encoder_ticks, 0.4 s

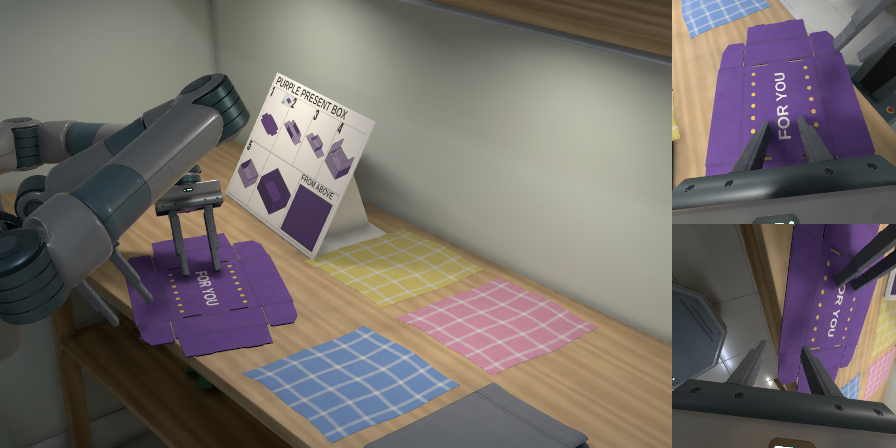R joints 108 -5 -107 139 -95 94 83, 372 -25 831, 43 -26 -87, 74 -45 50, 62. L joints 79 31 -81 94 -69 75 -59, 572 24 819, -26 -51 -82, -89 46 0, 50. Torso joints 565. Base. Camera -564 -1524 1754, 64 65 -41, 71 -71 -3
3282,1993,828,3632,963,3115,2998,62,2950,2404,1129,3114,1258,2898,1374,50,565,0,0,2048

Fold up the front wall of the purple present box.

3265,2021,792,3642,915,3108,2975,62,2947,2403,1125,3114,1254,2896,1374,50,565,0,0,2048
